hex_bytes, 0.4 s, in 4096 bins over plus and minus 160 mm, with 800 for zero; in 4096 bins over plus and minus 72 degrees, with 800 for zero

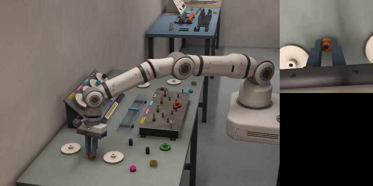R -217 792 1217, -9 98 -18, -89 0 46, 16. Base. Camera 823, -1 41 91, 100 3 0

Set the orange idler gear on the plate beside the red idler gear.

6A57284BD8107FA7B0FED800800800
